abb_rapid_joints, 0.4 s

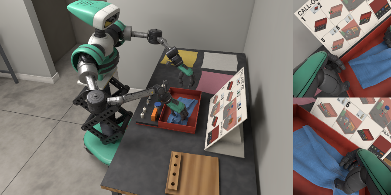R joints 71 60 -69 99 54 -57 46, 594 -256 27, 2 9 -100, 100 -2 2, 35, tips 16 24 124, 21 74 125, 4 75 125, -12 75 121, -28 77 110. L joints 89 15 -79 80 52 -71 58, 607 -62 108, 0 -9 -100, -98 19 -2, 30, tips 15 -24 125, 21 -69 125, 4 -70 125, -12 -70 121, -28 -72 110. Torso joints 233. Base. Camera 722 -1254 975, -23 74 -63, 96 26 -5
T_ROB_R: MoveAbsJ [70.8,59.6,-69.4,98.8,53.7,-57.2,46.5], vmax, fine, tool0;
T_ROB_R: g_MoveTo 35.2;
T_ROB_R: Set_thumb [15.8,24.1,123.7];
T_ROB_R: Set_index [20.8,74.0,125.3];
T_ROB_R: Set_middle [4.1,74.7,124.7];
T_ROB_R: Set_ring [-12.5,75.0,121.3];
T_ROB_R: Set_little [-27.9,76.9,109.6];
T_ROB_L: MoveAbsJ [89.5,15.0,-79.1,80.1,52.1,-70.9,57.8], vmax, fine, tool0;
T_ROB_L: g_MoveTo 30.3;
T_ROB_L: Set_thumb [15.0,-24.2,124.6];
T_ROB_L: Set_index [21.0,-69.4,125.2];
T_ROB_L: Set_middle [4.0,-69.7,125.3];
T_ROB_L: Set_ring [-12.1,-70.3,121.3];
T_ROB_L: Set_little [-27.8,-72.4,109.5];
Set_torso [233.0];
Set_base [0.0,0.0,0.0];

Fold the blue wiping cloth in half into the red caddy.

T_ROB_R: MoveAbsJ [70.7,59.2,-69.5,98.1,53.9,-57.1,46.1], vmax, fine, tool0;
T_ROB_R: g_MoveTo 59.4;
T_ROB_R: Set_thumb [14.6,7.7,124.0];
T_ROB_R: Set_index [20.8,80.0,125.5];
T_ROB_R: Set_middle [4.1,82.7,125.7];
T_ROB_R: Set_ring [-12.5,80.8,121.3];
T_ROB_R: Set_little [-27.8,83.2,109.5];
T_ROB_L: MoveAbsJ [89.5,14.9,-79.1,79.9,52.1,-70.9,57.7], vmax, fine, tool0;
T_ROB_L: g_MoveTo 29.7;
T_ROB_L: Set_thumb [15.0,-24.9,124.2];
T_ROB_L: Set_index [20.9,-69.5,125.2];
T_ROB_L: Set_middle [4.0,-69.2,125.8];
T_ROB_L: Set_ring [-12.2,-70.4,121.4];
T_ROB_L: Set_little [-27.8,-72.2,109.5];
Set_base [0.2,0.0,0.0];
